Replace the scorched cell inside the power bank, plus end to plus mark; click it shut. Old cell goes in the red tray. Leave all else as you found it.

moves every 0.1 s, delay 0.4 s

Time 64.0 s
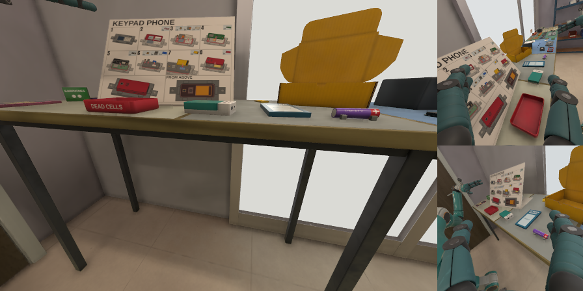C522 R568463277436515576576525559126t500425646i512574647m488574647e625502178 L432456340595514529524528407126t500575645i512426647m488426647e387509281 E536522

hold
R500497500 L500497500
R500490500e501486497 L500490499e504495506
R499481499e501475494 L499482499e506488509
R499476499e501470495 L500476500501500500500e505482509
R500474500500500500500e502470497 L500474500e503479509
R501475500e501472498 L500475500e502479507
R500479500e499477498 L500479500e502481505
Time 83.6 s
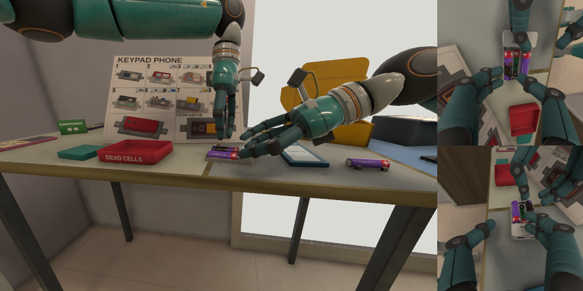C518 R518521315415548523524496597050t500466645i512532647m488533647e621512253 L506518331497599487476486404023t500521646i512480647m488481647e440468308 E504518

L500519502
L500517501
L500515501
L500509502
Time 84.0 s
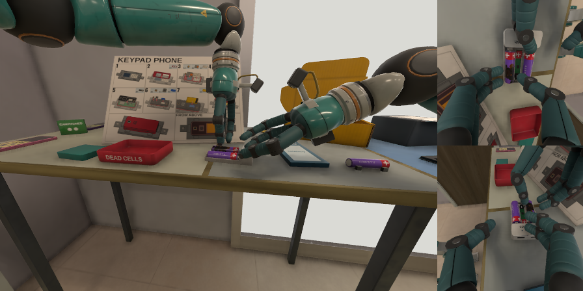C518 R518521315415548523524496597050t500466645i512532647m488533647e621512253 L505524331497599487476486404023t500521646i512480647m488481647e440471308 E504518

Rm500510502
Li500498501m500498501
Li500497501
Li500502501m500501501
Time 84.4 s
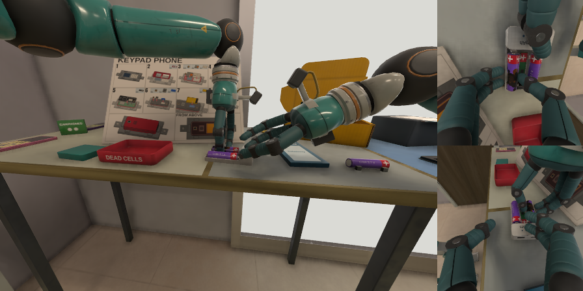C518 R518521315415548523524496597050t500466645i512532647m488533647e621512253 L506528332497599487476487404022t500522646i512483646m488483646e440473308 E504518

Lm500502501
Li500503501m500503501
Rm500510501 Li500503501m500503501
L499507499i500504501m500504501
Li500504500
Li500505500m500505500
Li500505500m500505500
Li500499500
Rm500509502 Lt500486495i500509497m500508497
Lt500473488i500518492m500517492
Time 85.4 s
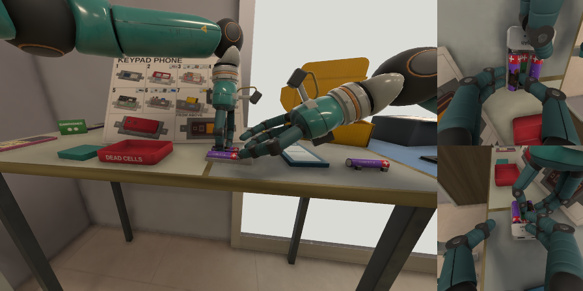C518 R518521315415548523524497597050t500466645i512532647m488534646e621512253 L506528332497599488476488404019t500522646i512486646m488486646e440473308 E504518

Lt500465481i500526487m500525487
L499506499498500501500
Rm500509503 L499505500495500502500
L500503501492500502500
L500502501490500503500t500468483
L500501501489500503500
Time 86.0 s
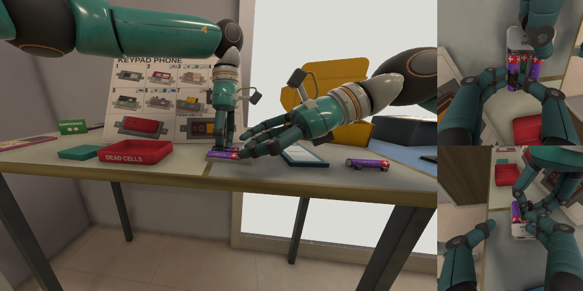C518 R518521315415548523524497597050t500466645i512532647m488534646e621512253 L506528332497599487476487404014t500519645i512488646m488488646e440473308 E504518

L500499501491500502500
L500498501495500501500
L500498500497500501500
L500498501e502494500
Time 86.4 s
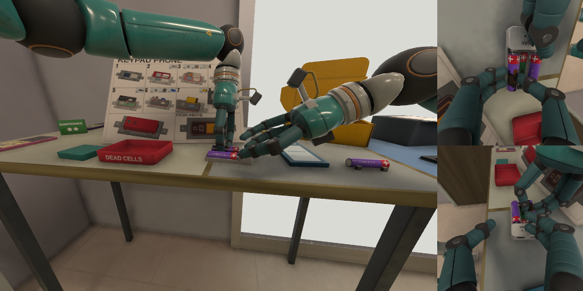C518 R518521315415548523524496597050t500466645i512532647m488533647e621512253 L506528332494597477477476406014t500519645i512488646m488488646e446473308 E504518

Rm500510502 L500498502t500471484i500527486m500526486e501492500
L500496503e501491500
L500494503
L499491503
